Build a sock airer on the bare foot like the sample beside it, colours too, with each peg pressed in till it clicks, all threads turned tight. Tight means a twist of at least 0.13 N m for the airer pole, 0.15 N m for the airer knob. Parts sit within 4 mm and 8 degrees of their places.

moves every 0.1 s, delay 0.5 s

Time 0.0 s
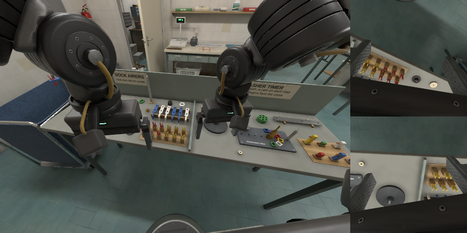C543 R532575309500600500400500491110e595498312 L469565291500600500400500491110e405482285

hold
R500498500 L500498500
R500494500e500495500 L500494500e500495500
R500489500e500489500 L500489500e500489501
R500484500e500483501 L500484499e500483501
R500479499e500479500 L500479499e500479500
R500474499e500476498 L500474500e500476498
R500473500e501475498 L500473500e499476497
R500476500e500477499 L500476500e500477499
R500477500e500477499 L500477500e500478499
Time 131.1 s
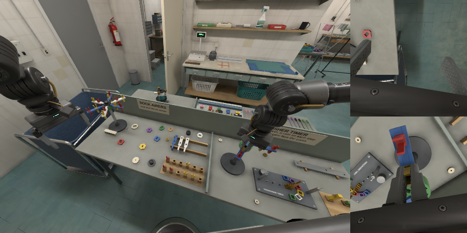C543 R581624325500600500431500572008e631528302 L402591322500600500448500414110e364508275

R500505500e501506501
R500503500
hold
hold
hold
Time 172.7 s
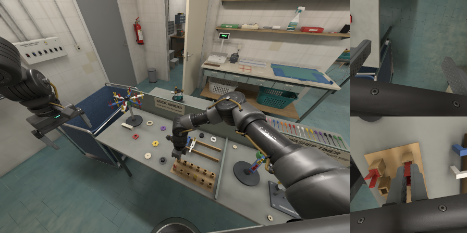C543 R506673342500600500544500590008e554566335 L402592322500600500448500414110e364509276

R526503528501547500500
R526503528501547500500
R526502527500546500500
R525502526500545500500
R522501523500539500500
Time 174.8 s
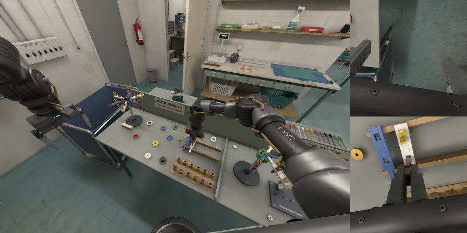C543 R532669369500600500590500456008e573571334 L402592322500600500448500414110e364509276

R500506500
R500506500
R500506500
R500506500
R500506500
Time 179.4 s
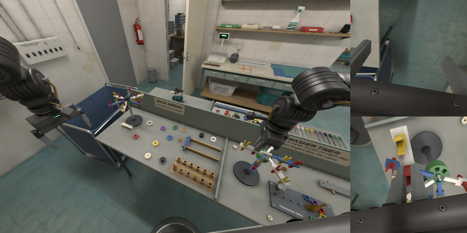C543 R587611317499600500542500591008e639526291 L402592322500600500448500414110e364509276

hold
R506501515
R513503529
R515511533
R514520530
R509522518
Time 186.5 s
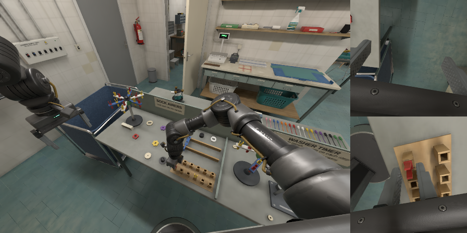C543 R500676329500600500544500590024e549570334 L402591322500600500448500414110e364508276

R500499500
R500492500
R500484500
R500474500
R502468503500502500500
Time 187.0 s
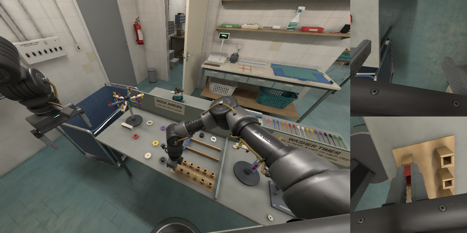C543 R500679329500600499545500589008e548573333 L402591322500600500448500414110e364508276

R510472520500516500500
R520481540500532500500
R526492553500542500500
R528499558500545500500
R528502558500546500500
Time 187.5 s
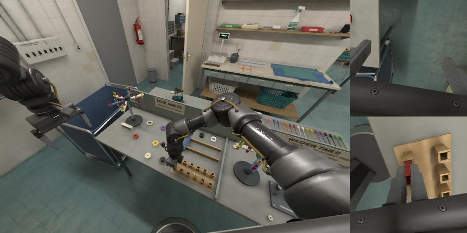C543 R500671329500600500545500589008e550566335 L402592322500600500448500414110e364508276

R528502558501547500500
R528502557501547500500
R527502556501545500500
R524501550501539500500
R520503540501532499500
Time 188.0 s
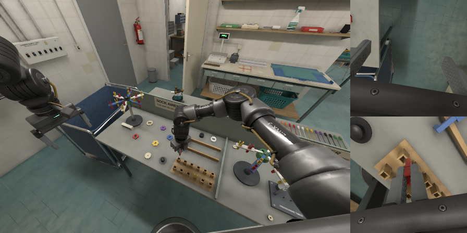C543 R511665352500600499589500546008e561565335 L402591322500600500448500414110e364508275

R512506526500521499500
R505509513500511499500
R501507506
R500504502501501500500
R500502500
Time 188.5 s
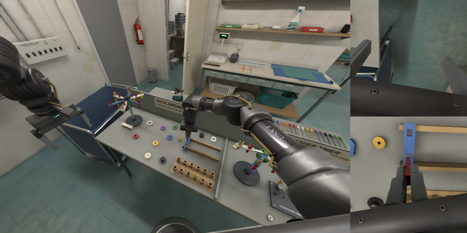C543 R524665378499600499597501475008e559570335 L402591322500600500448500414110e364508276

hold
hold
hold
hold
hold
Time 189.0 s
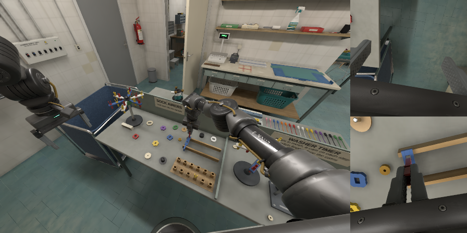C543 R528668385500600500589500455008e548575333 L402592322500600500448500414110e365508276

R500500500
R500502500500499500500
R500504499
R499505499500499500500
R499505500
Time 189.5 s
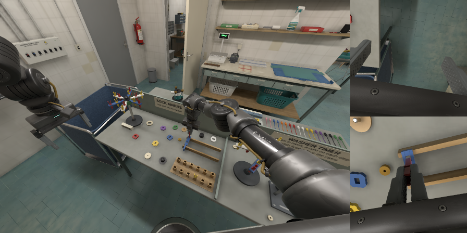C543 R528669385500600500589500455008e549575333 L402592322500600500448500414110e364508276

R500505500
R500505498
R499505497
R499505496
R499505497
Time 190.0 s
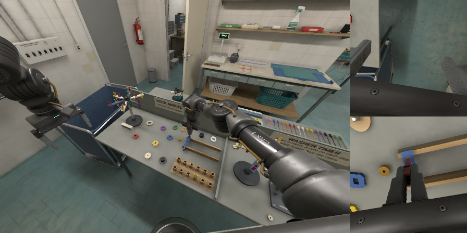C543 R527670385500600500590500457008e547577332 L402591322500600500448500414110e364508276

R500505498
R499505499
R500506500
R500507500
R500507500
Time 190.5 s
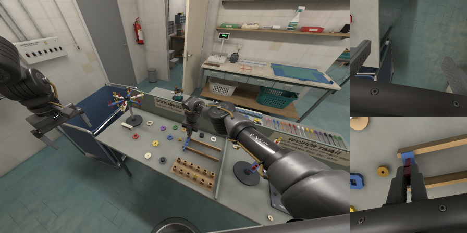C543 R527673384500600500590500457008e547578332 L402591322500600500448500414110e364508276

R500507500
R500507500
R500508500
R500508500
R500509500
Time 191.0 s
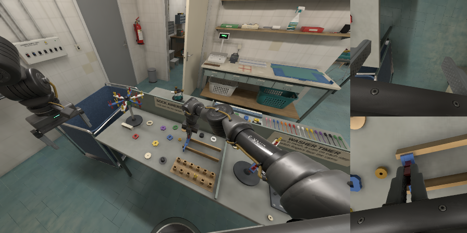C543 R527676384500600500590500457008e545580331 L402591322500600500448500414110e364509276

R500509500
R500508500
R500506500
hold
hold
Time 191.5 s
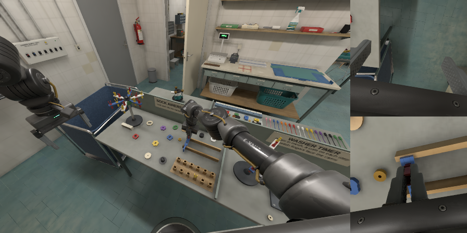C543 R527679384500600500590500457008e541584329 L402591322500600500448500414110e364509276

hold
R500503500
R500501500500500500516
hold
R500500500
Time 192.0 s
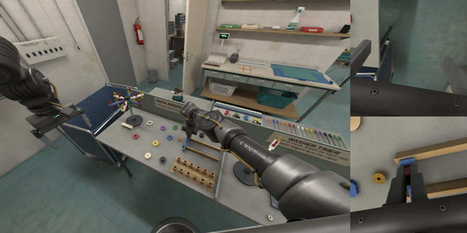C543 R527680384500600500590500457008e539585328 L402591322500600500448500414110e364509276

hold
R501496499
R501481499e523478513
R501465498500498500500e540463519
R501467488500491500500
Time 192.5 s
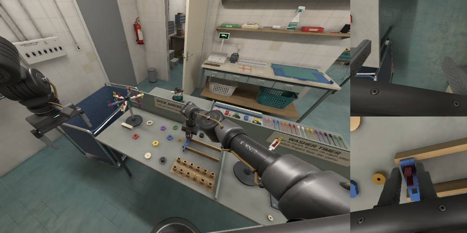C543 R527680384500600500590500457024e540585327 L402591322500600500448500414110e364508275

R502481473500483500500
R502489465500479500500
R502493458500474500500e543495501
R502497445499465500500
R502501435499458500500
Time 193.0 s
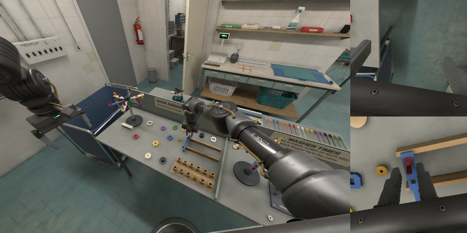C543 R527672383500600500591500459024e549578332 L402592322500600500448500414110e364509276

R503502429499454500500
R504502429499455500500
R504502429498455500500
R503502432498456500500
R503503437499460500500e497502500
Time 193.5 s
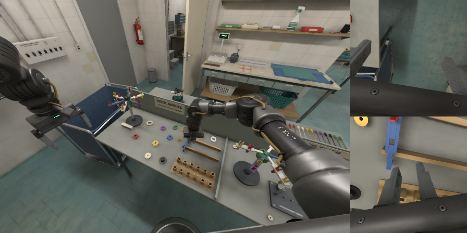C543 R527667361500600501600499507024e573570334 L402592322500600500448500414110e364509276

R502504451499469500500e493505500
R501507470499481500500e493506500
R501508485499491500500e495507499
R500505494499497500500e498505499
hold
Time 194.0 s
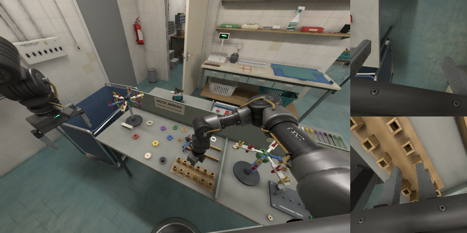C543 R529668323500600501560499580024e582570333 L402592322500600500448500414110e364509276

hold
hold
R501510500
R501519501
R501520501
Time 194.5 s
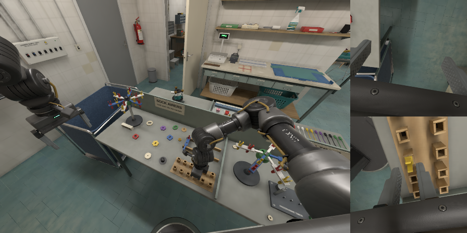C543 R529670314499600500544500590024e580573333 L402592322500600500448500414110e364509276

R500514501
R500510499
R500507499500500500476
hold
hold
hold
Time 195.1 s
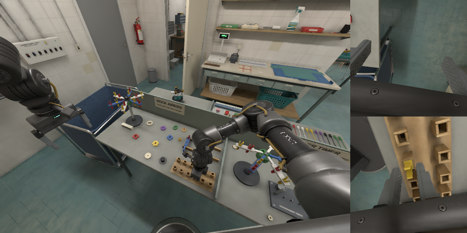C543 R529677315500600500544500590024e580578331 L402592322500600500448500414110e364509276

hold
hold
R500499500
R500493500
R500484500
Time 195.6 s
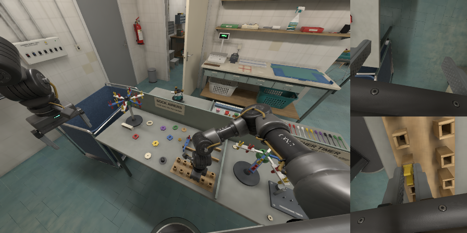C543 R529679314500600500544500590009e580580331 L402592322500600500448500414110e364509276

R500473500
R499468504500502499500
R497472522500516499500
R494481542500532500500
R493491556500543500500
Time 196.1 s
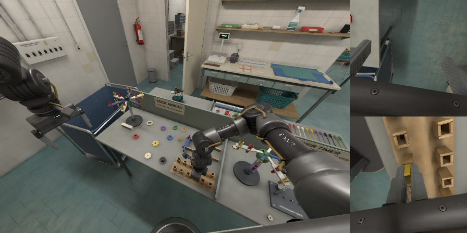C543 R529677314499600500544500590008e580579331 L402592322500600500448500414110e364509276

R492498562500547500500
R491502563500547500500e488500502
R491503562501547500500e480501503
R491502562501547500500e474505503
R491502558501545500500
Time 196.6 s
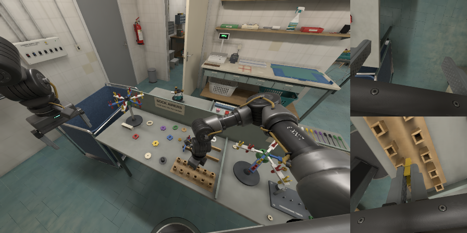C543 R528665326500600500569500572008e581569334 L402592322500600500448500414110e364509276

R493502552501539500500
R495503541501531500500
R497506526501520500500
R498509513501510499500
R499508504
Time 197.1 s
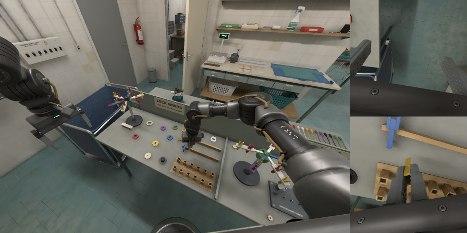C543 R524665358500600499600500496008e574569335 L402592322500600500448500414110e364509276

R500505501
hold
R500501500
hold
hold
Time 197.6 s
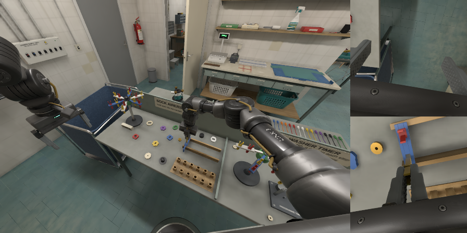C543 R522669374500600500590500456008e560574334 L402592322500600500448500414110e364509276

hold
R500501499
R500502499
R500504499
R500505500
R500506500
R500506500
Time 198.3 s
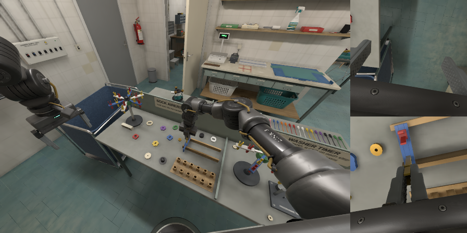C543 R522669374500600500590500457008e559574334 L402592322500600500448500414110e364509276

R500506500
R500506499
R501506499
R501506500
R500505500
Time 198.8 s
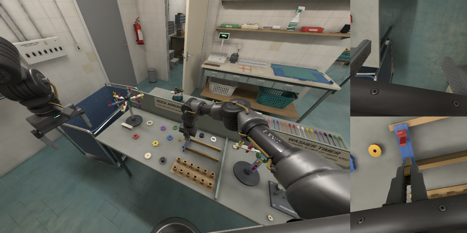C543 R522672374500600500590500457008e558576334 L402592322500600500448500414110e364509276

R500506500
R500507500
R500507500
R500507500
R500508500
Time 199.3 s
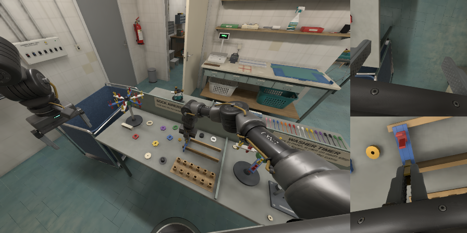C543 R522675373500600500590500457008e558577333 L402592322500600500448500414110e364509276

R500509500
R500510500
R500510500
R500509500
R500508500
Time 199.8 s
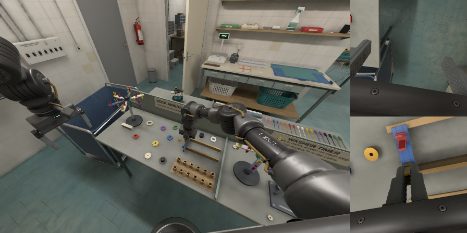C543 R522677374500600500590500457008e556579333 L402592322500600500448500414110e364509276

R500506500
R500505500
hold
hold
R500496500
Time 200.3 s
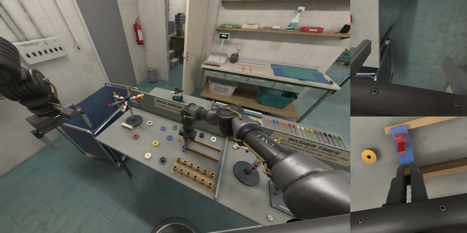C543 R522680374500600500590500457008e554581332 L402592322500600500448500414110e364509276

R500486500
R500470501
R502458499
R509449495500499500500
R518445492500496500500e536455507
R529448487499493501500e543448505
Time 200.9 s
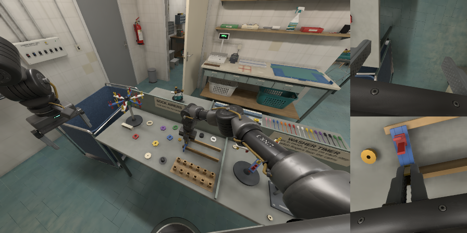C543 R522680373500600500590500457008e555581332 L402592322500600500448500414110e364509276

R539453482499491500500e550452498 Le500500500
R545456480499490500500e553453493
R546456479499490500500e548455488
R546457479499490500500e547462484
R545458479499490500500e545460479
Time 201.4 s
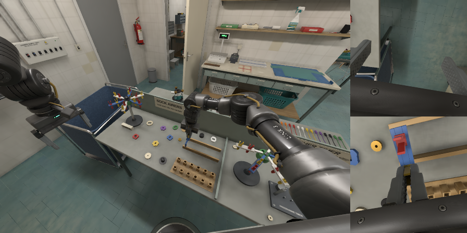C543 R526656372500600501592501460008e572560336 L402592322500600500448500414110e364509276

R544457480499490500500e542460476
R545457479499490499500e543465472
R546457479499490499500e543471469
R547460478499489500500e538467465
R550469477499489500500e540474462
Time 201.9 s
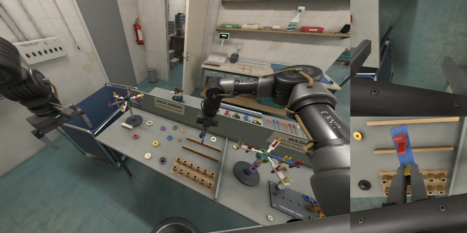C543 R546635362500600501597500475008e593543331 L402592322500600500448500414110e364509276

R553480476499489500500e542488461
R549495478499491500500
R541504482500493500500
R529507487500495499500
R519505492500496499500
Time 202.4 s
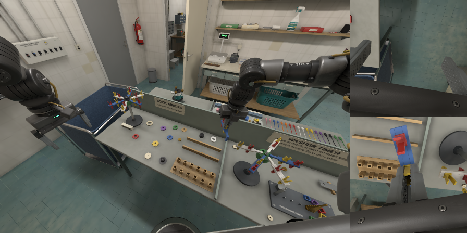C543 R572612350500600501600500495008e619522311 L402592322500600500448500414110e364509276

R509503496
R504501498
hold
R501500499
hold
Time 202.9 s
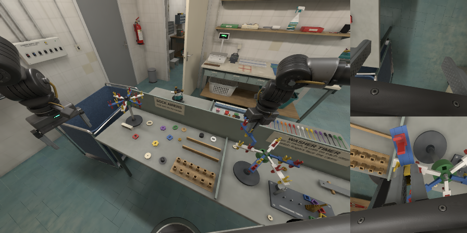C543 R591610341499600500600501508008e632524299 L402591322500600500448500414110e364509276

hold
hold
hold
R516500502
R532502503
